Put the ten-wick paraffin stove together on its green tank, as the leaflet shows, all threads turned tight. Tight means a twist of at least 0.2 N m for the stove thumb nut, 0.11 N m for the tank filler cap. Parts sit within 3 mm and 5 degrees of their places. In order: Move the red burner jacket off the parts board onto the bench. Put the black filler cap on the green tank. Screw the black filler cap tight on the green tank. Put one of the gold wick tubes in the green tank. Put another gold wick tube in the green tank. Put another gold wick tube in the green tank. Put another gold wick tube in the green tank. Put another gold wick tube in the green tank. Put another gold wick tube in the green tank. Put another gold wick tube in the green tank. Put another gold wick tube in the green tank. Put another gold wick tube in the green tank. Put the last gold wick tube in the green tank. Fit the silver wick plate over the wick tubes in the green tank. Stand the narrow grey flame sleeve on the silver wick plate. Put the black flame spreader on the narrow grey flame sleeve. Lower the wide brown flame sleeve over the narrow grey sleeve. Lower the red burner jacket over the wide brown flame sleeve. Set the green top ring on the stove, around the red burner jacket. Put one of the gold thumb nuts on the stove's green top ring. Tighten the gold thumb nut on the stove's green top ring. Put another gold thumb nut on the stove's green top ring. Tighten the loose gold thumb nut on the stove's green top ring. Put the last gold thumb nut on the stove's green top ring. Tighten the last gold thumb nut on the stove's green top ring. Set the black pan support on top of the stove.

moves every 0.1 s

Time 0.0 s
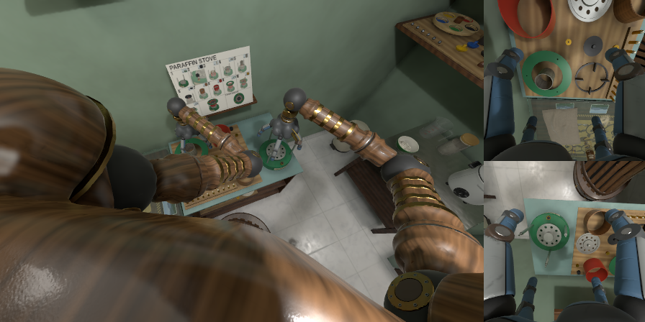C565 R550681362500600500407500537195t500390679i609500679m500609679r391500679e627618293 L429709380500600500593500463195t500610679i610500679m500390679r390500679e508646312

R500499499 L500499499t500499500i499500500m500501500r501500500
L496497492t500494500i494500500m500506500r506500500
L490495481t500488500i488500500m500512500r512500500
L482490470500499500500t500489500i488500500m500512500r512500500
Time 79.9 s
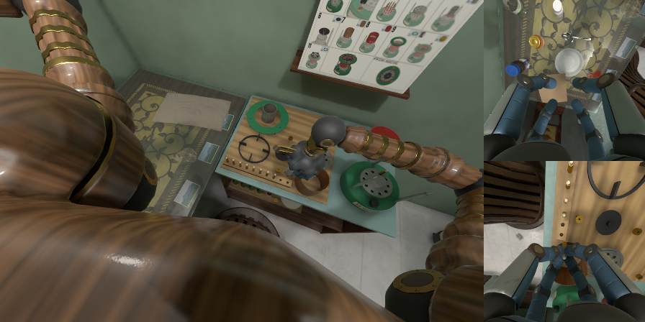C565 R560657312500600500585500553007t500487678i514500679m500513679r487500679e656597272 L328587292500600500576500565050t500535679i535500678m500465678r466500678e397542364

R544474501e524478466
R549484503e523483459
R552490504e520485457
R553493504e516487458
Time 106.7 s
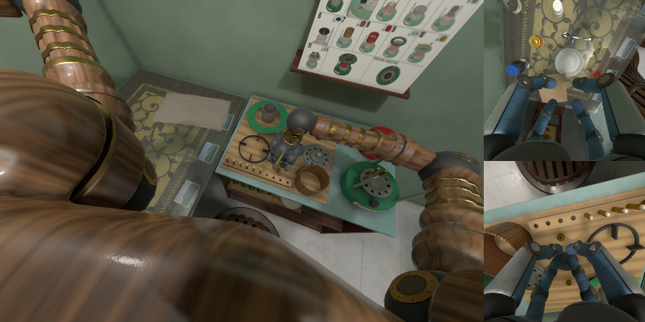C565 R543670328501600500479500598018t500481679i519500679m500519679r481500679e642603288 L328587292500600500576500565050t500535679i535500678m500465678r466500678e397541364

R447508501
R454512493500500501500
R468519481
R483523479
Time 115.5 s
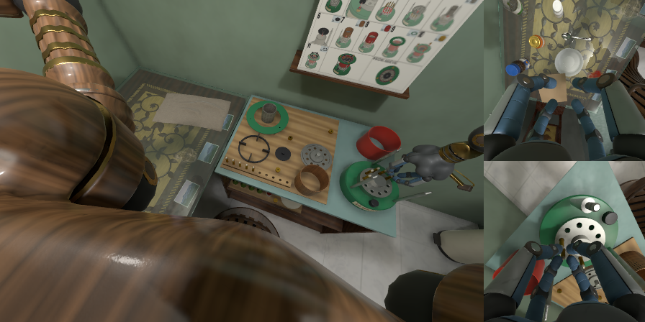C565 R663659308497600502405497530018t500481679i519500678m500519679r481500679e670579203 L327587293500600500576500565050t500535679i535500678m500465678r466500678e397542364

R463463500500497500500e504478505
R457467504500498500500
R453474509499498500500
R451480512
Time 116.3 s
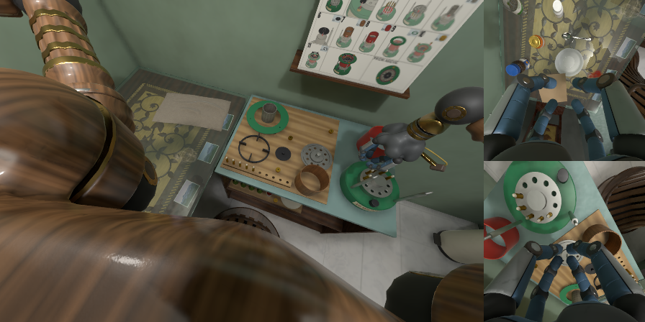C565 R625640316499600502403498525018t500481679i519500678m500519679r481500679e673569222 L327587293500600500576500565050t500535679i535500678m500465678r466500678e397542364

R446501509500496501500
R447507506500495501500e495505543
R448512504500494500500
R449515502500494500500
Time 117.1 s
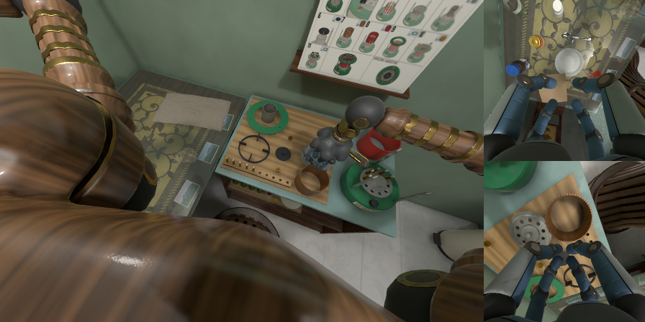C565 R576652321499600501400499507018t500481679i519500678m500519679r481500679e665578262 L327587292500600500576500565050t500535679i534500678m500465678r465500678e397542364

R450518500500493500500e475515548
R450518501500493500500
R450518501500493500500
R450518501500493501500
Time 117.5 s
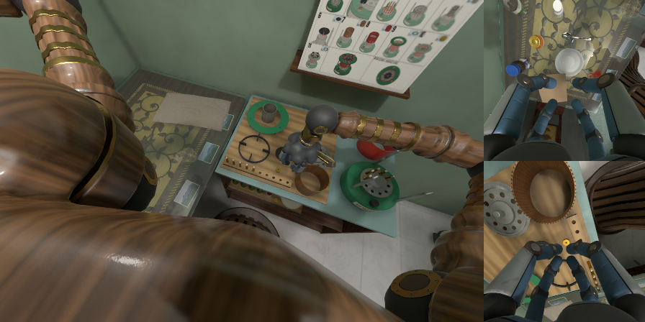C565 R553661322500600500400500496018t500481679i519500678m500519679r481500679e653585283 L328587292500600500576500565050t500535679i535500678m500465678r466500678e397541364

R449518501501493501500
R449517501501493500500e460514541
R450518501500493500500
R451519502500493500500
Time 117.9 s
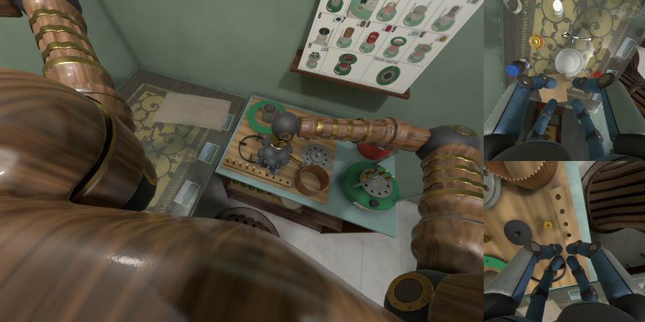C565 R531669323501600500401501485018t500481679i519500678m500519679r481500679e635592301 L328587292500600500576500565050t500535679i535500678m500465678r466500678e397541364

R454521504501494501500
R461523506501495501500
R474524505
R490523502501499501500e489510503
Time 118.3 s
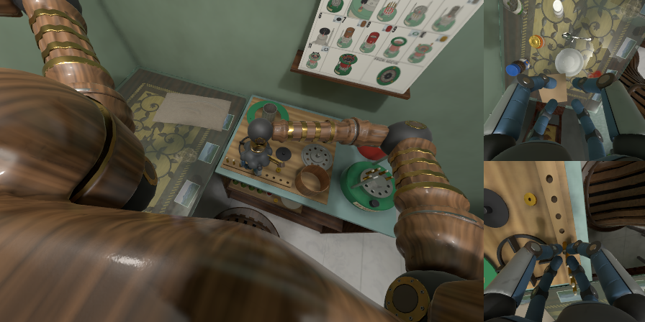C565 R517678325501600500402501480018t500481679i519500678m500519679r481500679e619600311 L328587292500600500576500565050t500535679i535500678m500465678r466500678e398541363

R499516499
R502506499
hold
hold
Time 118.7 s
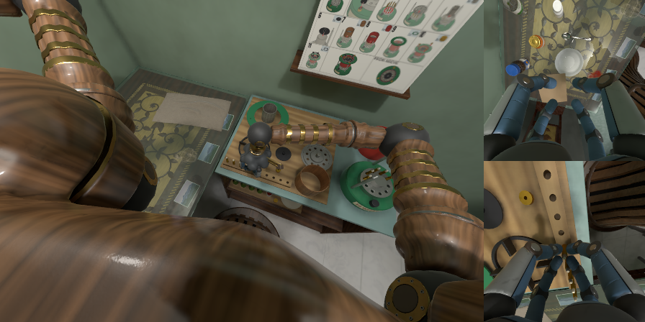C565 R516683325500600500402500479018t500481679i519500678m500519679r481500679e618601310 L328587292500600500576500565050t500535679i535500678m500465678r466500678e397541364

hold
hold
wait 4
R501500498
hold
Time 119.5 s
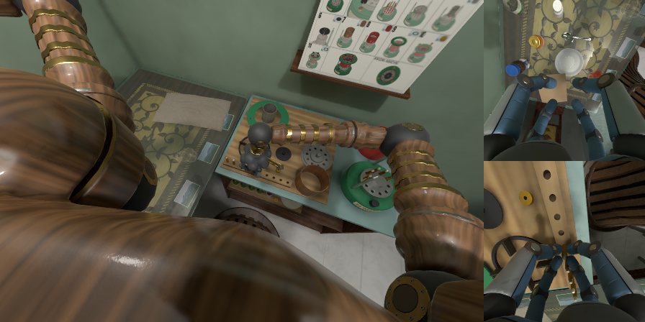C565 R516683325500600500402500479018t500481679i519500678m500519679r481500679e619601310 L328587292500600500576500565050t500535679i535500678m500465678r465500678e398541364

R501499499
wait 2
Rt500506499i496500500m500494499r505500500
hold
Rt500505500i496500500m500494500r505500500
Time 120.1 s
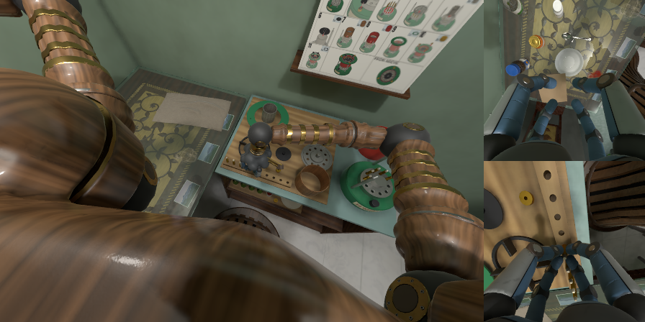C565 R516682325500600500402500479010t500486679i517500679m500516679r484500679e619601310 L328587292500600500576500565050t500535679i535500678m500465678r465500678e398541364

Rt500500501i495500500m499500500r505500500
Rt500499500r505500500
Rt500502499i498500499m500496498r503500499
Rt500506497i494500496m500491496r507500495
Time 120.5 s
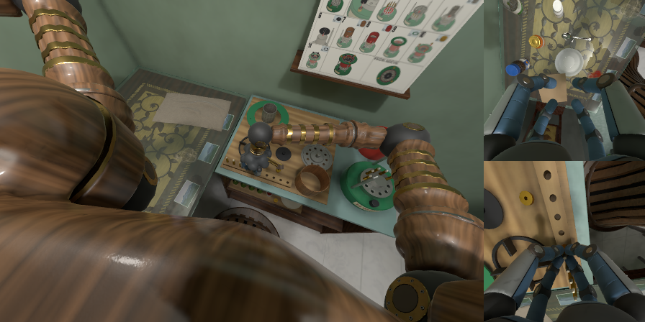C565 R516682325500600500402500479010t500485679i515500680m500515679r487500680e619601310 L328587292500600500576500565050t500535679i535500678m500465678r465500678e398541364

Rt500509496i490500494m500487494r511500493
R502493499t500509495i488501493m500486493r512500492
R504481498
R516474498500498500500
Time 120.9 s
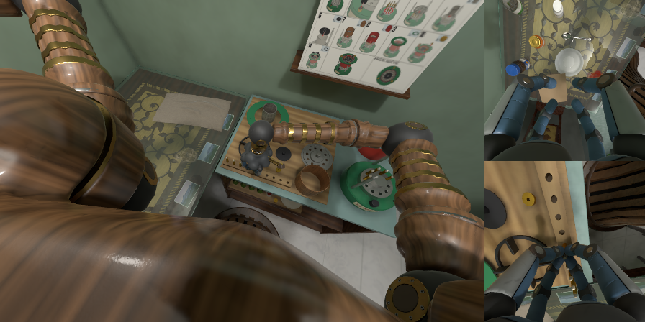C565 R517680325500600500402500479007t500487679i514499679m500513679r488500679e620599310 L328587292500600500576500565050t500535679i535500678m500465678r466500678e398541363

R534474497500496500500
R546477496500496500500
R550478496500496500500e540476474
R550479496499496500500
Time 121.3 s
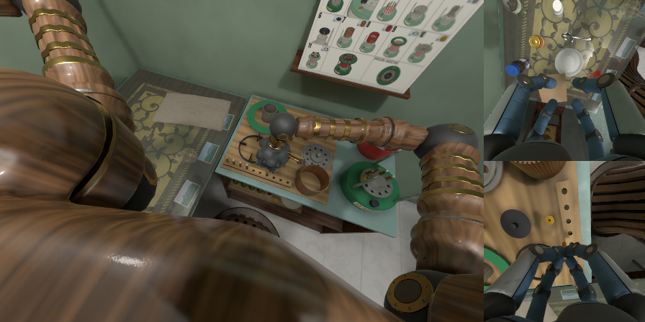C565 R532670324500600501403500474007t500487679i514500679m500514679r488500679e636590301 L328587292500600500576500565050t500535679i535500678m500465678r466500678e397541363

R549479497499496499500
R549480496500496499500
R550482495500497499500m500486492r510500494
R551484494499498500500e533479458
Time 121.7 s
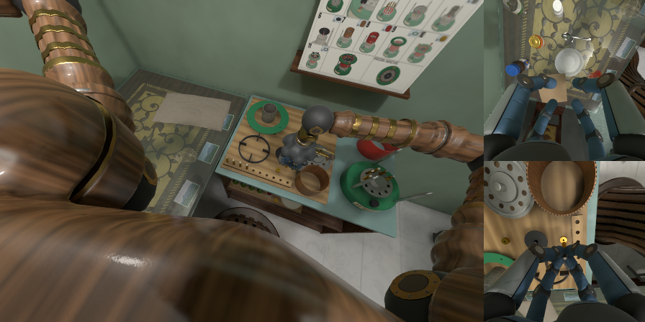C565 R554661323500600501405500468007t500487679i514500679m500514679r487500679e653581284 L328587292500600500576500565050t500535679i535500678m500465678r466500678e397541363

R552486493499499500500e530478456
R552487493
R552488492
R552488493500499499500
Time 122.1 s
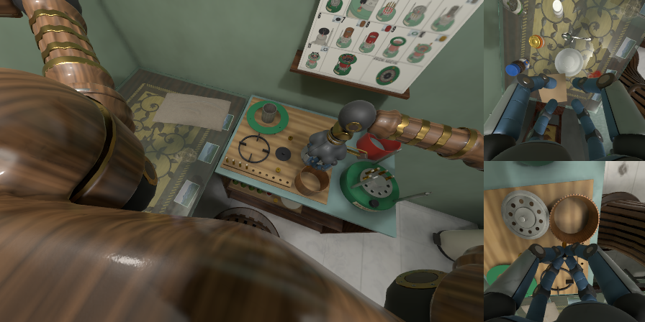C565 R579654320499600500406500467007t500487679i514500679m500513679r487500679e666573262 L327587292500600500576500565050t500535679i535500678m500465678r465500678e397542364

R552488493
R552487494e514482455
R552487495e511483457
R552487495500499500500e507485460
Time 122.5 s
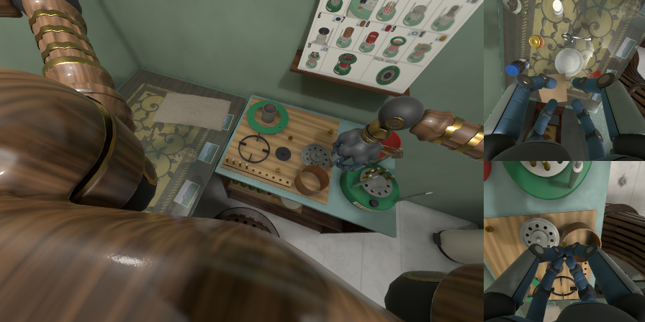C565 R599649318500600501406500466007t500487679i514500679m500513679r487500679e672566241 L327587292500600500576500565050t500535679i535500678m500465678r465500678e397542364

R552488495
R552490494500498499500
R552493491500497499500
R552496489500495499500i490500494r509500495e501491465
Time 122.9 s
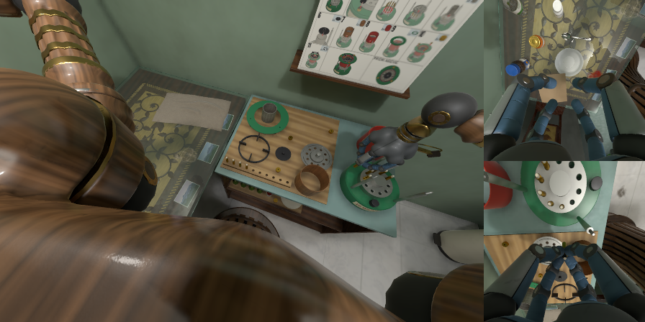C565 R624644315500600500407500463007t500487679i514500679m500513679r487500679e674562223 L327587292500600500576500565050t500535679i535500678m500465678r466500678e397541364

R552500486500494500500
R551504483500493500500
R549508481500492499500e498502469
R548509480500491499500e497501472
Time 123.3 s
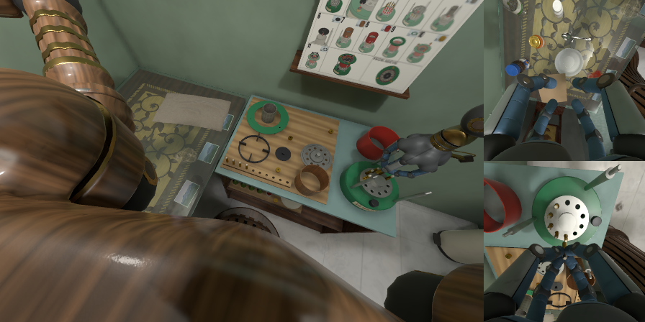C565 R647646309499600500412499453007t500487679i514499678m500513679r487500679e673562208 L327587293500600500576500565050t500535679i535500678m500465678r465500678e397542364

R548510479500491499500m500485491e496500474
R541514481500492499500
R530520485500494499500
R517524491500496499500
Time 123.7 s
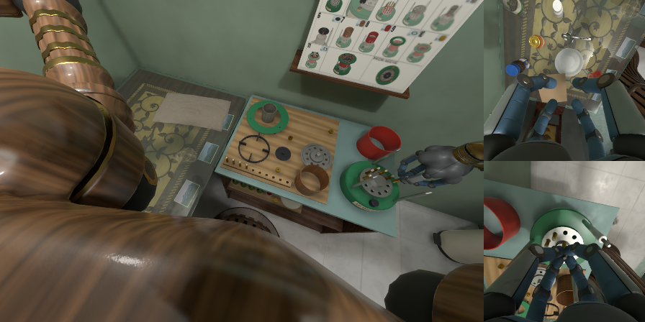C565 R663651302499600500418499443006t500487679i514499678m500513679r487499679e671564199 L327587293500600500576500565050t500535679i535500678m500465678r466500678e397542364

R506525497
R500518499
R499507499
R499501499
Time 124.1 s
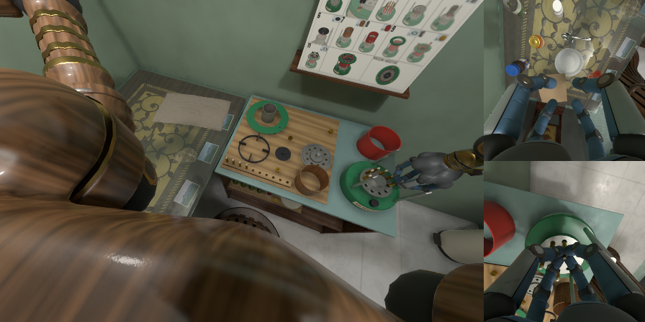C565 R666661300500600500419500441006t500487679i514499678m500513679r487499679e671568198 L327587293500600500576500565050t500535679i535500678m500465678r466500678e397542364

Rt500509495r508501496
hold
R500499499
hold
hold
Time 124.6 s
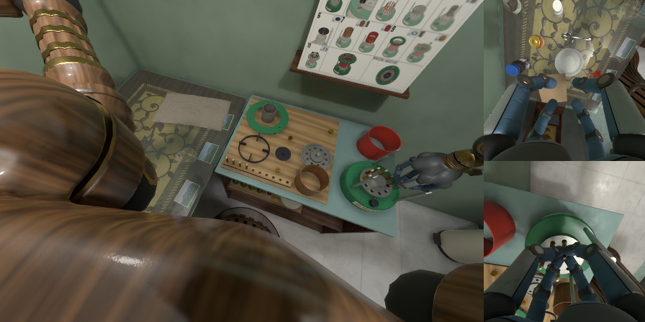C565 R666661300500600500419500441006t500487679i514499678m500513679r487500679e671568198 L327587293500600500576500565050t500535679i535500678m500465678r466500678e397542364

hold
hold
R499499500
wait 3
R501506499501500501500i491501495
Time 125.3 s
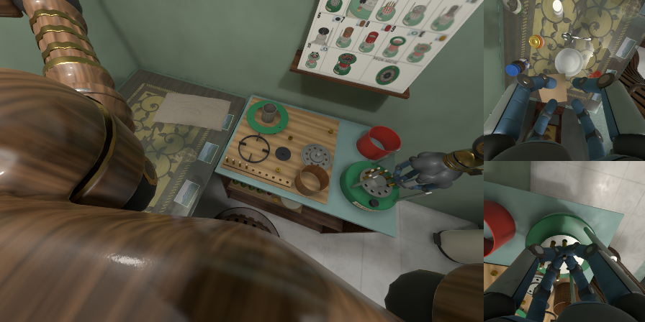C565 R666660300500600500419500441006t500487679i514499678m500513679r487500679e671568198 L327587293500600500576500565050t500535679i535500678m500465678r466500678e397542364

R501511499
R501512498e500505502
R500511499
R499510499
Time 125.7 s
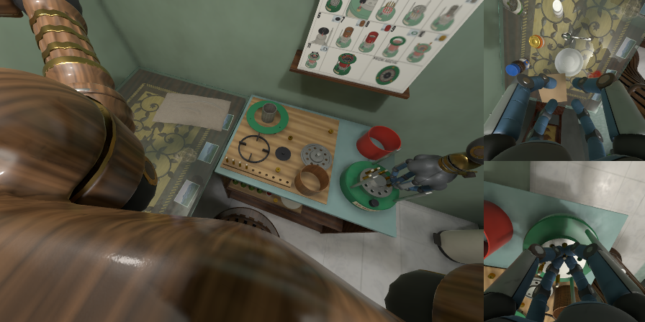C565 R666666300499600501419500441006t500487679i514499678m500513679r487500679e671571198 L327587293500600500576500565050t500535679i535500678m500465678r466500678e397542364

R499509499
R500505499
Rt500510494m499484490
hold
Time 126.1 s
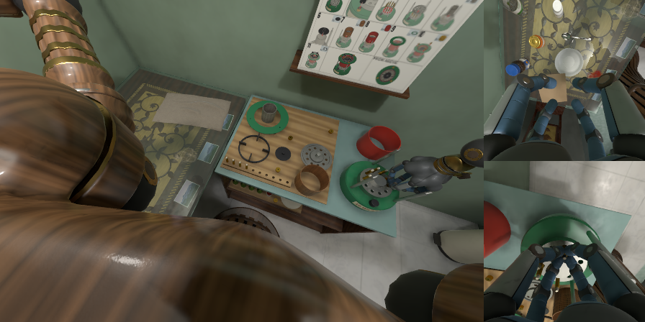C565 R666668300499600501419500441006t500487679i514499678m500513679r487500679e670573199 L327587293500600500576500565050t500535679i535500678m500465678r465500678e397542364

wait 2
Rt500505498i496500498m500492496r504500498
Rt500500501i499500500m500499500r501500500
Rt500499500i501500500m500501500r499500500
Rt500499499i502500499m500501499r498500499
Rt500498499i502500499m500502499r498500499
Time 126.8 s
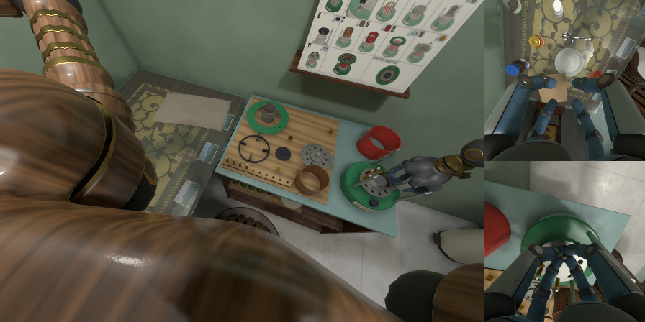C565 R666668300499600501419500441010t500486679i515499679m500515679r486500679e670573199 L327587293500600500576500565050t500535679i535500678m500465678r466500678e397542364

Rt500497500i503500500m500503500r497500500
Rt500497500m500503500r497500500
Ri501500500r497500500
hold
Rt500499500i500501500m500501500
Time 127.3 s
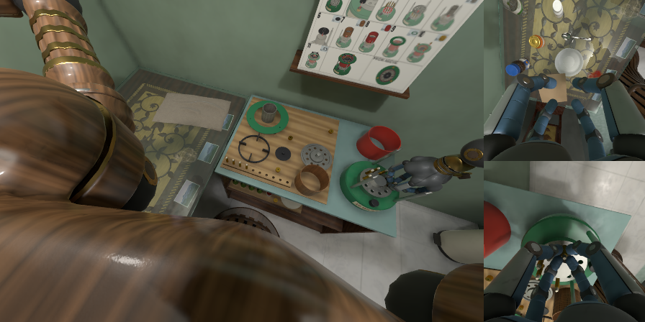C565 R666668300499600501419500441016t500482679i518499678m500518679r482500678e670573199 L327587293500600500576500565050t500535679i535500678m500465678r465500678e397542364

R499492500
R497479502
R489470509
R476468520e505484524
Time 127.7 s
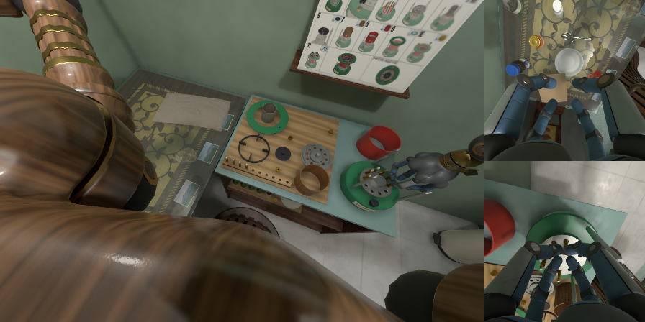C565 R664661302499600501419500441018t500481679i518500678m500519679r481500679e671569200 L327587293500600500576500565050t500535679i535500678m500465678r465500678e397542364

R465472528i501500500e506486534
R457480528e505492537
R452491523e504497534
R449500517
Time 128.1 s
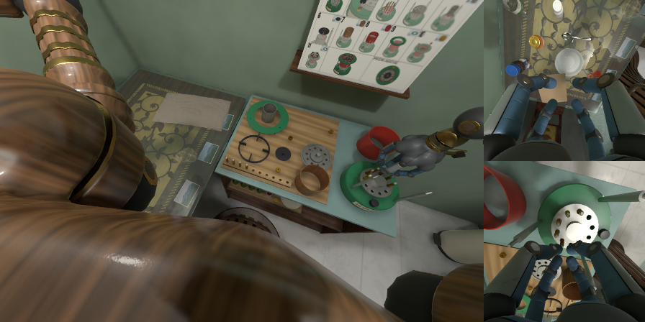C565 R647652314500600501419500441018t500481679i519500678m500519679r481500679e673564214 L327587293500600500576500565050t500535679i535500678m500465678r466500678e397542364

R447506514
R446509513
R446509513e498512539
R447509512e496511541
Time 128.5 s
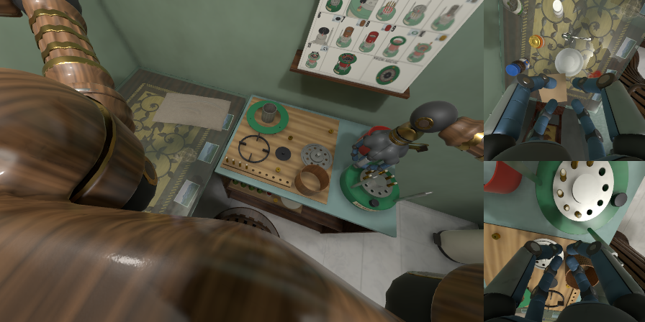C565 R623655321500600501419500441018t500481679i519500678m500519679r481500679e673569230 L327587293500600500576500565050t500535679i535500678m500465678r465500678e397542364

R446509510e494512542
R446508509e491514544
R446507508e489513545
R446507507e486514546
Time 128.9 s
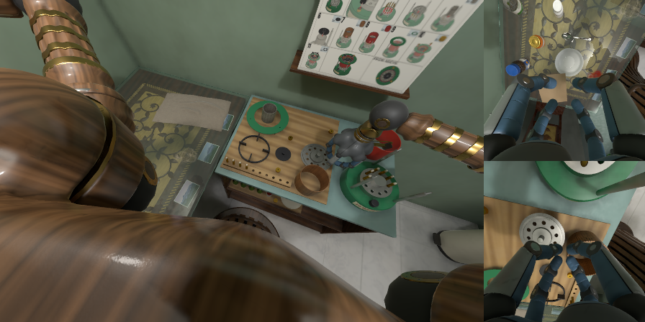C565 R599659325500600500419500441018t500481679i519500678m500519679r481500679e670575249 L327587292500600500576500565050t500535679i535500678m500465678r466500678e397542364

R445508506500499501500e483515547
R445507505e480516547
R445506503e477514547
R445506502
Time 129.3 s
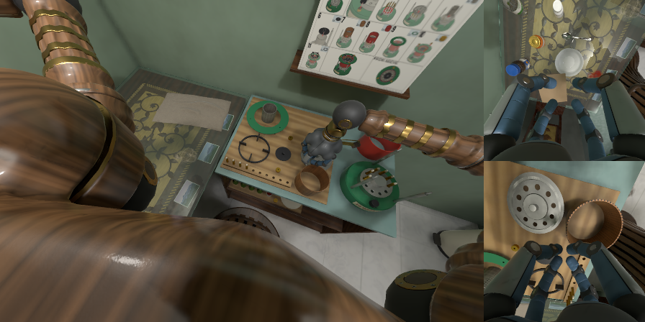C565 R578662328500600500419500441018t500481679i519500678m500519679r481500679e661581270 L327587292500600500576500565050t500535679i535500678m500465678r466500678e397542364

R445507502
R445507502500499500500
R446506502
R445506502
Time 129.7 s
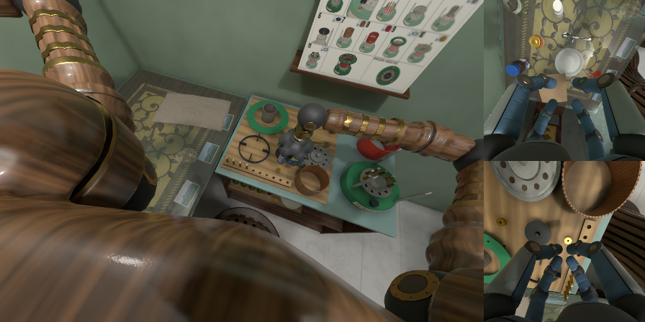C565 R550666329500600500420500440018t500481679i519500678m500519679r481500679e646588291 L328587292500600500576500565050t500535679i535500678m500465678r466500678e397542364

R445506502e459512540
R445506502e456510538
R446506502e455511534
R446508500e452512531
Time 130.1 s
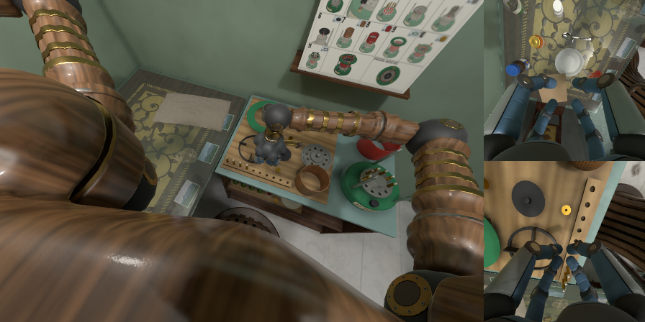C565 R526669331500600499420500440018t500481679i519500678m500519679r481500679e627593308 L328587292500600500576500565050t500535679i535500678m500465678r466500678e397541364

R451514496
R460522491
R475527490
R490525494
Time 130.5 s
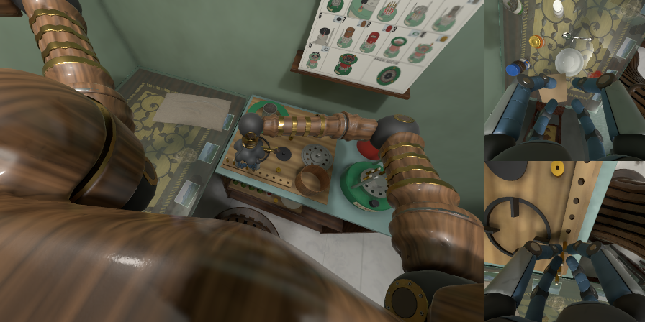C565 R508678328501600499420500440018t500481679i519500678m500519679r481500679e611600315 L328587292500600500576500565050t500535679i535500678m500465678r466500678e398541363

R499518497
R502508499
hold
hold
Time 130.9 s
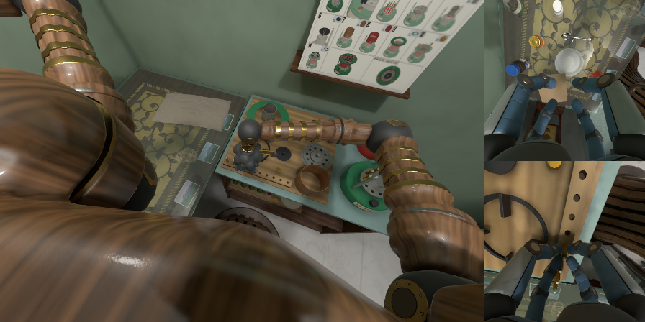C565 R508683328500600500420500440018t500481679i519500678m500519679r481500679e611603314 L328587292500600500576500565050t500535679i535500678m500465678r465500678e398541364

hold
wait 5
R501499498
hold
hold
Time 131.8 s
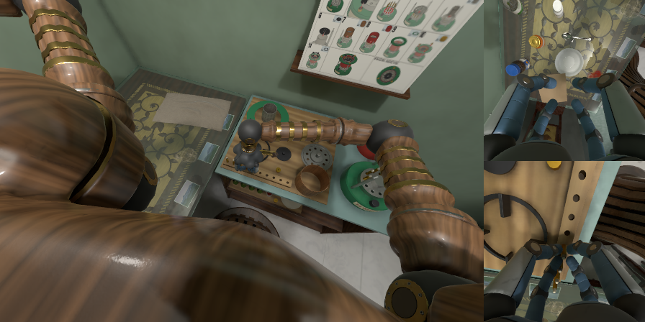C565 R508683328500600500420500440018t500481679i519500678m500519679r481500679e611603314 L328587292500600500576500565050t500535679i535500678m500465678r466500678e398541364

hold
Rt500505500i496500500m500496500r504500500
hold
Rt500505500i496500500m500495500r505500500
Rt500505500i496500500m500495500r505500500
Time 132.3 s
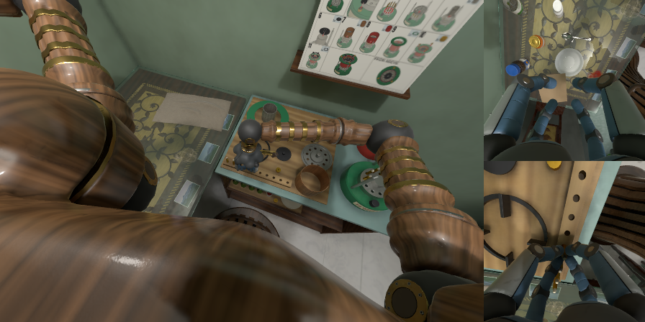C565 R508683328500600500420500440010t500486679i515500679m500515679r485500679e611603314 L328587292500600500576500565050t500535679i535500678m500465678r466500678e398541364

Rt500501500i496500500m501500500r505500500
Rt500499499i495500500m500500499r500500499
Rt500504498i496500498m500494497r505500497
Rt500508496i492500494m500489494r509500494
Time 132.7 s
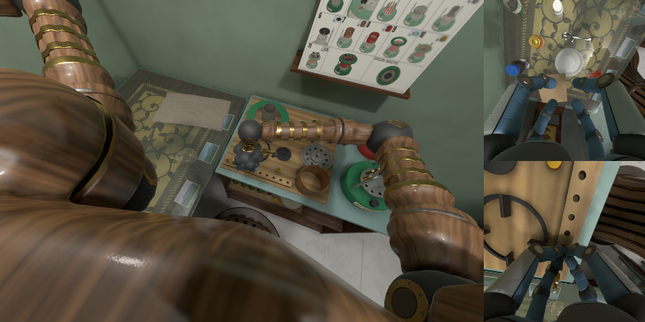C565 R508683328500600500420500440008t500487679i514500679m500515679r486499679e611603314 L328587292500600500576500565050t500535679i535500678m500465678r465500678e398541364

Rm500489495r510501495
hold
R502493499t500506497
R505481499500501500500i493500496r509500495
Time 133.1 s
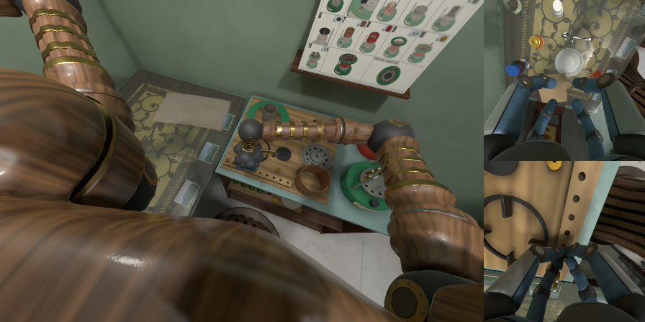C565 R509681328500600500420500440007t500488679i514500678m500514679r486500679e611602314 L328587292500600500576500565050t500535679i535500678m500465678r465500678e398541363

R516475499500506500500
R533477499500513500500e530489487
R545482499500517500500t500507496i492500496m500489494r510500494
R549484499500519499500t500508496i491500496m500488494r512500494
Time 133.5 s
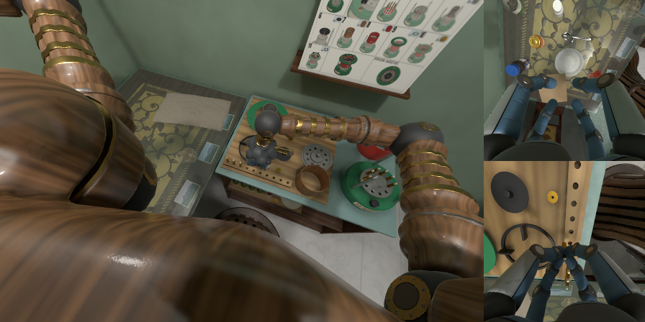C565 R521672328499600501411500454007t500488679i514500678m500514679r486500679e624598308 L328587292500600500576500565050t500535679i535500678m500465678r465500678e398541363

R549484498500519499500t500509495i490500495m500486492r513501493
R548484497499518500500
R549485495499518500500e537491467
R549485495500519499500
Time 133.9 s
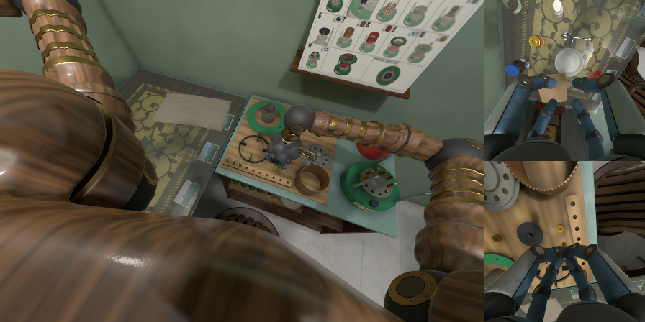C565 R545665327500600501401500485007t500488679i513500678m500514679r487500679e641596293 L328587292500600500576500565050t500535679i535500678m500465678r466500678e397541364

R550485495500519499500
R550485494499519499500
R550485494499519499500
R549485493499518499500
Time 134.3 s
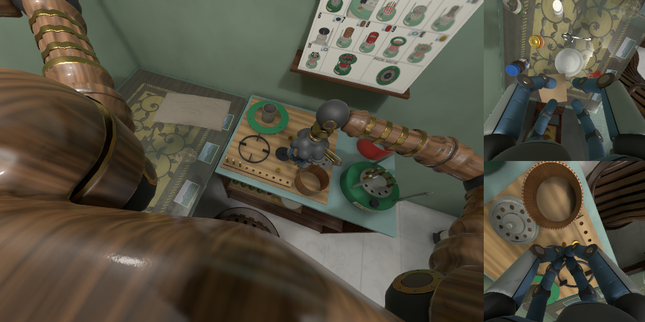C565 R564659325500600500401500510007t500488679i513500678m500514679r487500679e655593275 L328587292500600500576500565050t500535679i535500678m500465678r465500678e397541364

R549485493500518499500e525488459
R549485492500518500500
R549485492500518500500t500508496i493500496m500488493r511500494
R549484492499519499500t500507496i494500497m500489494r509500495
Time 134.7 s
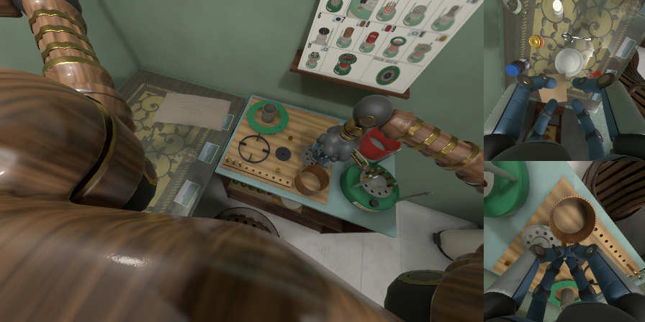C565 R585652322500600500407499538007t500488679i513500678m500514679r487500679e665589255 L327587292500600500576500565050t500535679i535500678m500465678r466500678e397542364

R548484491499519499500t500508495i493500496m500488493r511500494
R548484491500518500500t500509495i492500496m500486493
R548484490500518499500m500486492r513501493e510488461
R548484490500519499500e508487464
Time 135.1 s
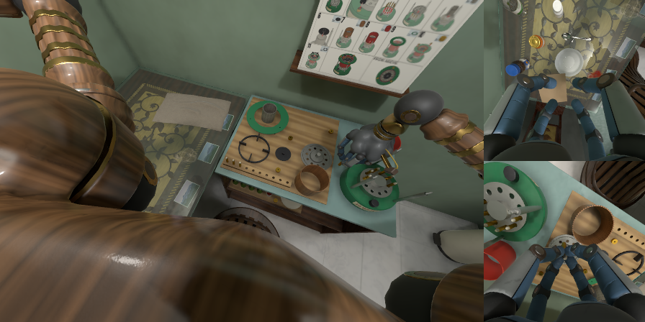C565 R609644318500600500424500565007t500488679i514500678m500514679r487500679e670585237 L327587292500600500576500565050t500535679i535500678m500465678r466500678e397542364

R547486490500519499500e506490465
R546490488500518500500
R544494486500518500500
R542497484500519500500
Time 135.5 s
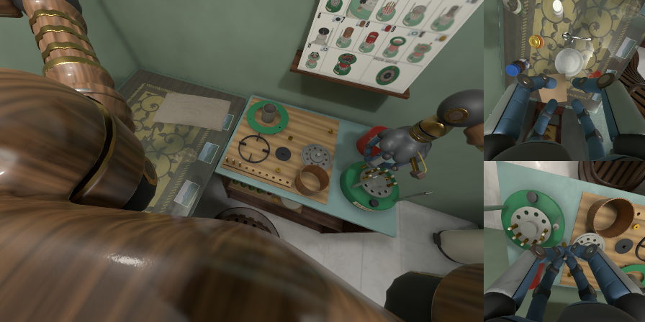C565 R629641313500600500446500584007t500488679i514500678m500514679r487500679e672583220 L327587293500600500576500565050t500535679i535500678m500465678r466500678e397542364

R540501482499519499500e499499470
R539505481499518499500e498500470
R537509480500518499500e496504469
R535512478500519499500e494508469
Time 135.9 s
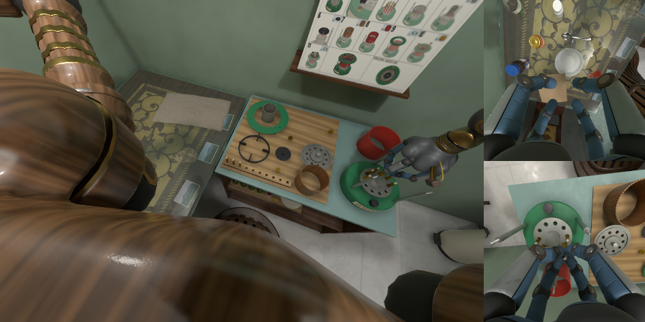C565 R645643305500600500472500596007t500488679i514500678m500514679r487500679e670583206 L327587293500600500576500565050t500535679i535500678m500465678r466500678e397542364

R534514476500519499500e493507469
R534514476500518500500
R530518479500516500500
R522523484500512499500
